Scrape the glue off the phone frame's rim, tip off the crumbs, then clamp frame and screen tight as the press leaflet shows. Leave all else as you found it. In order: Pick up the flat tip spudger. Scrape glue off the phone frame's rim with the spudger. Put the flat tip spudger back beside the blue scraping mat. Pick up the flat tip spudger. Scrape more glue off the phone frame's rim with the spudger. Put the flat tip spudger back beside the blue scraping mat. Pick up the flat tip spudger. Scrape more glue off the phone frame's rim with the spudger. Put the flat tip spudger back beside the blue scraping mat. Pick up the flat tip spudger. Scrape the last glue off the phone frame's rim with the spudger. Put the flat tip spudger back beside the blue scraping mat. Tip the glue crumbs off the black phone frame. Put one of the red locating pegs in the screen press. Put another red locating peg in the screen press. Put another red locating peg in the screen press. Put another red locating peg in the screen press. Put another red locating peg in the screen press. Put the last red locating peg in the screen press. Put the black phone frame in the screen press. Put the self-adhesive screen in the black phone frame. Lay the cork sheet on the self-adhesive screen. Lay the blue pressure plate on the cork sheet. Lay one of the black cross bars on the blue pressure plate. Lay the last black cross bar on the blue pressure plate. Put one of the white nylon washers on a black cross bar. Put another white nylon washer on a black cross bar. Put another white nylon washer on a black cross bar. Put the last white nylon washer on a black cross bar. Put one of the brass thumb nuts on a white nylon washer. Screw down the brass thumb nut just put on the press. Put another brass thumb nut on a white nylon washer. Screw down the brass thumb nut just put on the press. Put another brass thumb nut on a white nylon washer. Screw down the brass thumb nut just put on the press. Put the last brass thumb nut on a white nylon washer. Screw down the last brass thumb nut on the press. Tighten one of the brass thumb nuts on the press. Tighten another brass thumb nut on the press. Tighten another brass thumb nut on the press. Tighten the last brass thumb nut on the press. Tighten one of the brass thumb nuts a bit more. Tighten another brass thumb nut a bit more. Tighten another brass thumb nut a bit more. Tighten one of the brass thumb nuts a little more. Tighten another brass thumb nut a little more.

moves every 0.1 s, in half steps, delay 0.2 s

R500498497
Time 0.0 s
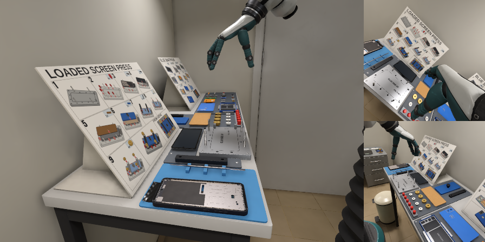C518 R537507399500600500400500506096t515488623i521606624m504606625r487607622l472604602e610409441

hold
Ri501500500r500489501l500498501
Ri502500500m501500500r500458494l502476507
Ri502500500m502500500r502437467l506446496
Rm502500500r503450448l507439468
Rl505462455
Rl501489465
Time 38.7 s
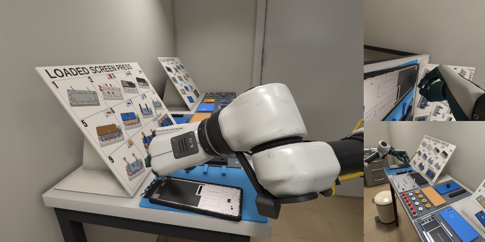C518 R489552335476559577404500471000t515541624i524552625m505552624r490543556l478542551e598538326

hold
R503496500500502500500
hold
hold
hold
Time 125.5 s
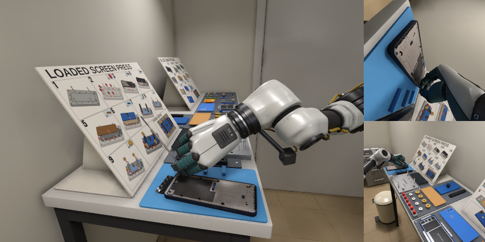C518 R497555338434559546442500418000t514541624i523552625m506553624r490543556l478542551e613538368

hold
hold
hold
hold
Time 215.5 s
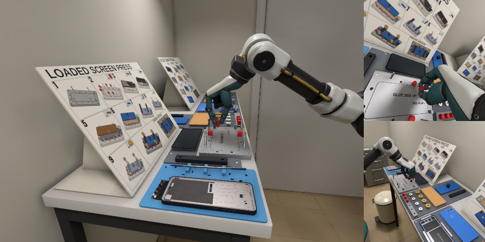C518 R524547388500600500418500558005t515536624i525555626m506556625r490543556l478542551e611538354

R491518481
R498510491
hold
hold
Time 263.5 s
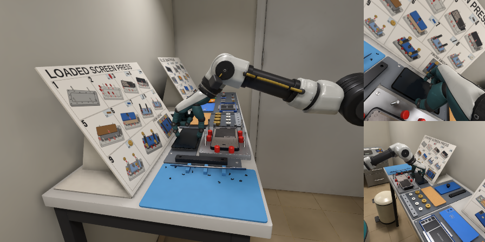C518 R502556387498600501403498523034t515513624i515581626m506544574r490540566l479539560e598527351

R499500499
R497500500
R494500500i499499499
R494500500
hold
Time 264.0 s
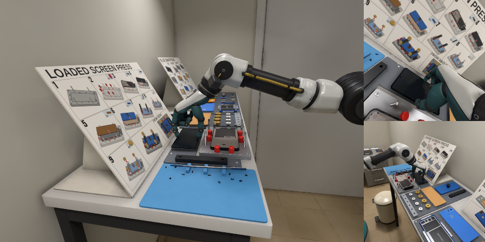C518 R501556387498600501403498523035t515512625i515580626m506544574r490540566l479539560e597526351

R501498499t501503499
R501494499i500501500
R501492499t501496500i500508501
R501490499t501489500i501514500
Ri501510500
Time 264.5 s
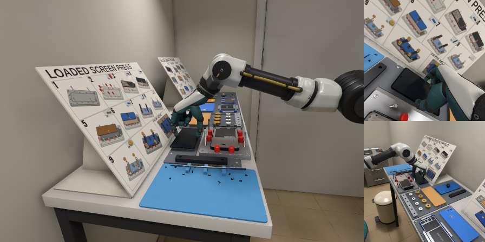C518 R500556387498600500403498523035t515512624i514580625m506544574r490540566l479539560e596525351

Rt500494500
hold
hold
hold
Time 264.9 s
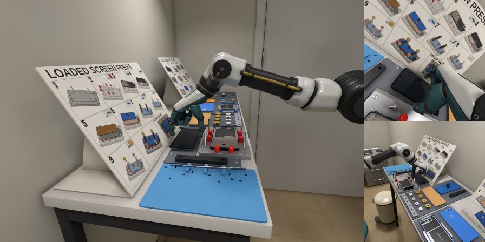C518 R500555387498600501403498523051t516502624i515592625m506544574r490540566l479539560e597525351

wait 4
R501498499499500499500
R501500499
R501504499
R502508496
R502506496
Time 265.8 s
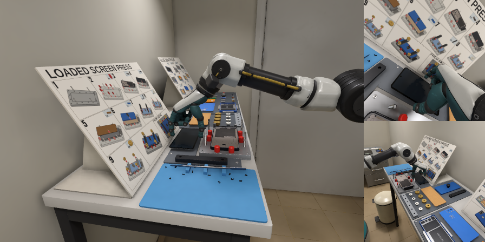C518 R500556387498600500403498523051t516502624i515592625m506544574r490540566l479539560e596524351

R503502497
Rt499500500
Rt500506500i500494500
Ri500494501m500500499r500500499l500500499
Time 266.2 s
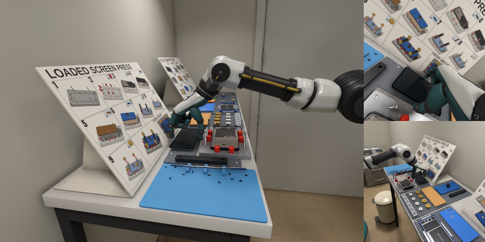C518 R500558387498600500403498523050t516503624i515592625m506544574r490540566l479539560e596525350

R501496499t500506500i500493500m500500497r500500497l500500498
Rt500506500i500494500l500500497
Ri500494500m500500497r500500497
Rm500500497r500500497l500501498
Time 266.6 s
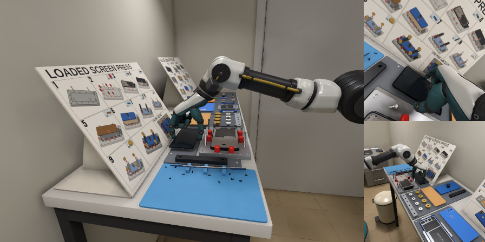C518 R500558387498600500403498523045t515505624i515588625m506544573r490540564l479539558e596525350

Rm500500497l500501498
hold
Rm500500498r500501499
hold
R503484497
R506460497
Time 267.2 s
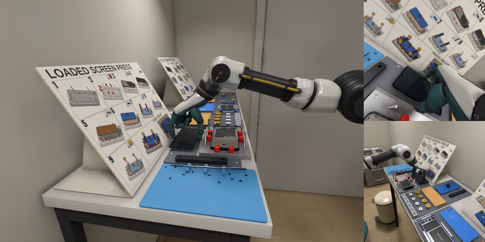C518 R500558387498600500403498523045t515506624i515588625m506544568r490540561l479540555e596525350

R514434495
R527418491
R550428487
R576450482
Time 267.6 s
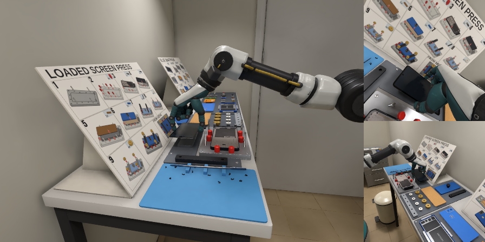C518 R502549387498600500403498523045t515506624i515588625m506544567r490541561l479540555e596524351

R592478478
R594496476
R582514479499502499500
R559532484
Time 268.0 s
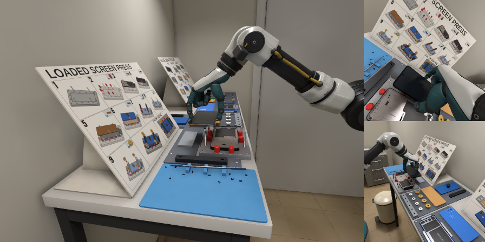C518 R517541383498600501403498523045t515506624i515588625m506544567r490541561l479540555e605532356

R536542489
R521542494
R513530496
R507516496
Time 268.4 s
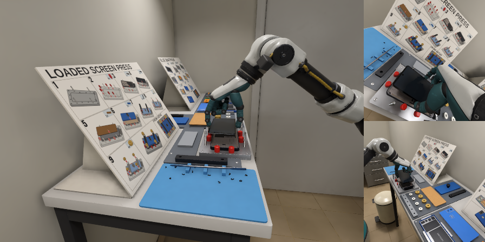C518 R528548380498600500403498524045t515506624i515588625m506544567r490541561l479540555e619540360

R503504497
hold
hold
hold
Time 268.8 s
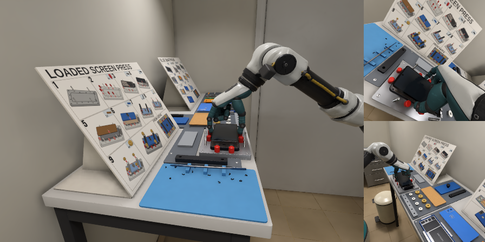C518 R529552380498600500403499524045t515506624i515588625m506544567r490541561l479540555e622542360

hold
R503496497
hold
hold
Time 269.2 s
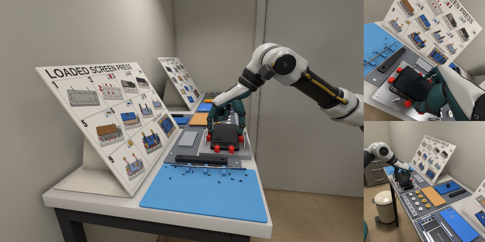C518 R529552380498600500403499524045t515506624i515588625m506544567r490541561l479540555e622542360

R501496499
hold
hold
R501496499503498500500
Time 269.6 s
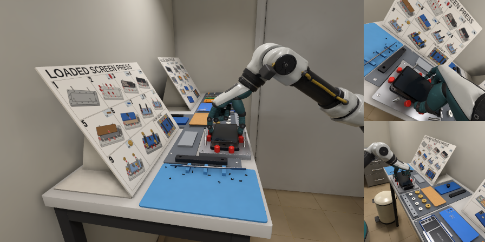C518 R529552380499600500403499524045t515506624i515588625m506544567r490541561l479540555e622542360

R502496496507496499500
R502498496509496498500
R502502496t499506500r499501499
R501504499
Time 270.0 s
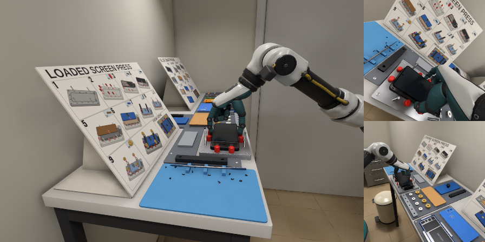C518 R529552380499600503403498522045t515506624i515588625m506544567r490541561l479540555e622542359

R503506497
R503504497t500503500i500497500
Rt501500500i500499500r501500500
Rt501498500i500502500
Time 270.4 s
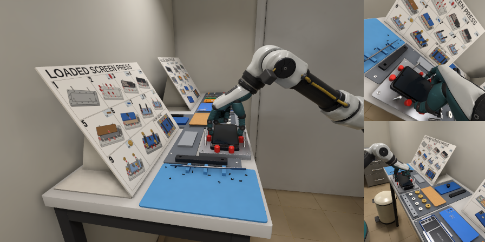C518 R529554380500600504402499522045t514506624i515588625m506544567r490542560l478540555e622543358

Rt501496500i500504500
Rt500495500i500505500
Rm500500502r499499502l500500501
Rt500498500i500501500m500500504r499500502l500500502
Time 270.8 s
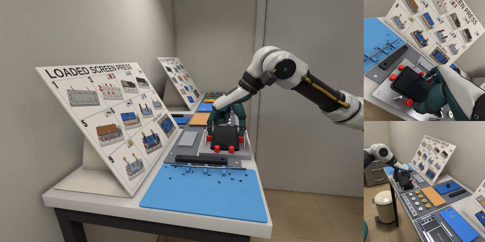C518 R529554380500600504402499522050t515503624i515591625m506544567r491542560l479540555e622543358

Rm500500505r500500502
Rm500500504r500500502l500500502
Rm500500503r500500502
Rr500500502l500500502
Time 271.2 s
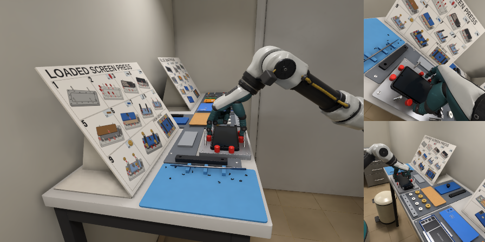C518 R529554380500600504402499522054t515500624i515594625m506543572r490541562l478540557e622543358

Rr500500502
hold
R501492499r500499501l501499501
R501472501r500499501
R500450508501500501500
R493442534503500500500
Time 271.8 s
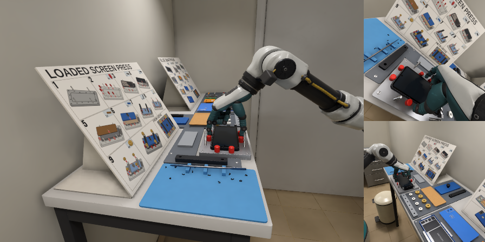C518 R529554380500600504402499522054t515500624i515594625m506543574r490541565l478540559e622543358

R486450562507500499500
R482470587510500499500
R479488598511500498500
R477496600513502496500
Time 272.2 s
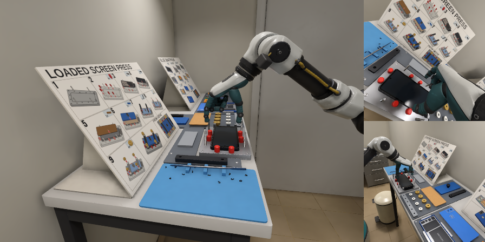C518 R528544387500600507402498522054t515500624i515594625m506543574r490540566l479539560e618537363

R477496600514502498500
R477494602516500499500
R479496601516500499500
R479504595514502498500
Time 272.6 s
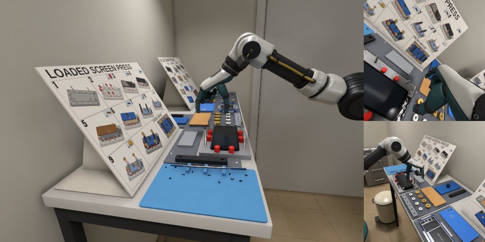C518 R523543409502599515403499522054t515500624i515594625m506543574r490540566l479539560e612528369

R481512588514502498500
R486524562
R493534534
R498528513
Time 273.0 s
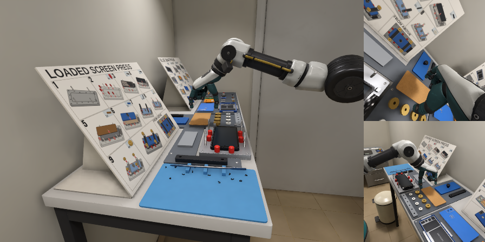C518 R518545430505597523403499523054t515500624i515594625m506543574r490540566l479539560e603516370

R500512503
R501500499
hold
hold
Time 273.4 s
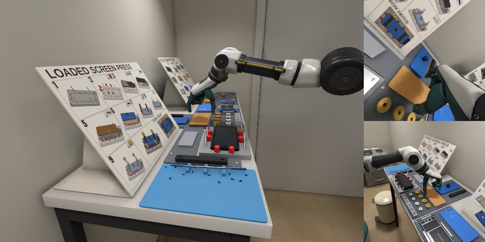C518 R517550435504597525403499523054t515500624i515594625m506543574r490540566l479539560e601513370

hold
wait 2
R502518496
R502536496501500499500
R502536496
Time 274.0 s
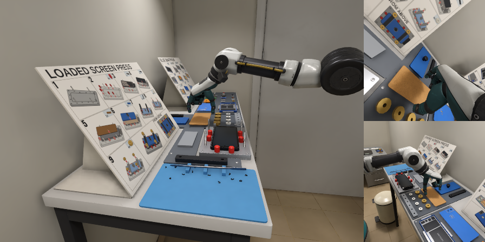C518 R517551435504597525403498523054t515500624i515594625m506543574r490540566l479539560e601513370

R501520499
R503506497
hold
hold
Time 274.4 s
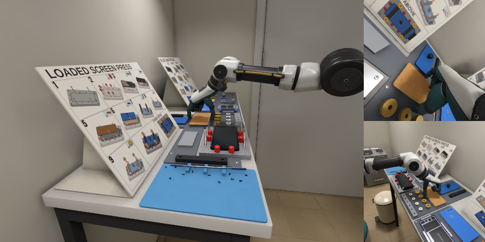C518 R516558435505597526403499523053t515500624i515593625m506543574r490540566l479539560e600513369

Rt500506500i500494500
hold
Rt500506500i500494500
Rt500503500
Rt501507501i501493501m500500498r500500498l500500498
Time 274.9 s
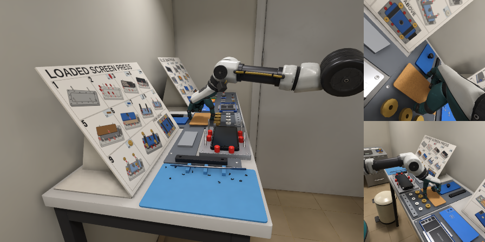C518 R516558435505597526403499523048t515503624i515589625m506543574r490540566l479539560e600513368

Rt501508501m500500497r500500497
Rt501509500i501492500m500500497r500500497l501500497
Rt501509500i500493500m500500497r500500497
Rm500500497r500500497l501501497
Rm500500497r500500497
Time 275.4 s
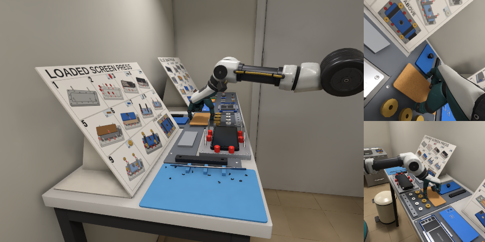C518 R516558435505597526403499523047t515504624i515588625m506544571r490540563l479539557e600513368

hold
Rm500500497r500501498l500501498
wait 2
R503472494m500501499r499501499
R505446490
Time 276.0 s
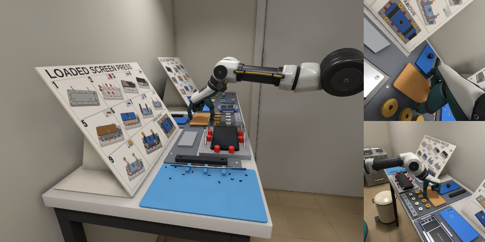C518 R516558435505597526403499523047t515504624i515588625m506544566r490541559l479541553e600513368

R510424475
R513422455
R520444430
R524470410
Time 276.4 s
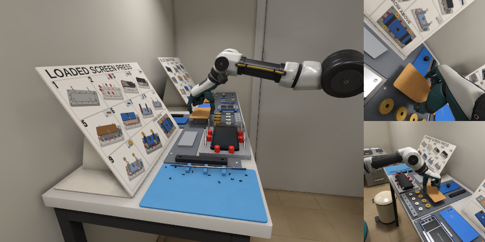C518 R517549433505596526403499523047t515504624i515588625m506545565r490541558l479541553e602515369

R525490401
R526494398
R524498396
R524500396
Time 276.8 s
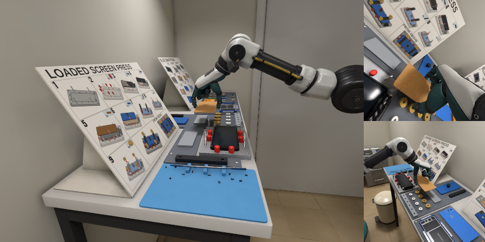C518 R521542417504596526403498523047t515504624i515588625m506545565r490541558l479541553e608526367

R526500398
R525502401
R521514416
R516526434
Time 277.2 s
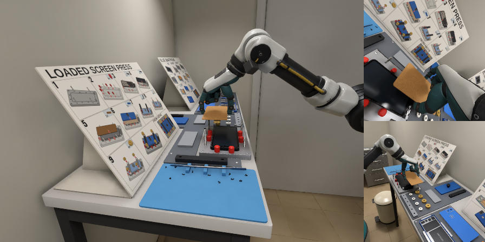C518 R526542396504596526403498523047t515504624i515588625m506545565r490541558l479541553e612536359

R510534458
R507534475
R505524487
R503510494
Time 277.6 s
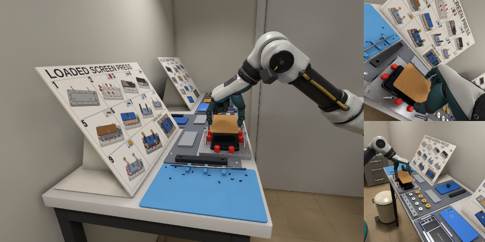C518 R529547382505596526403499523047t515504624i515588625m506545565r490541558l479541553e615543349

hold
hold
hold
R501498499
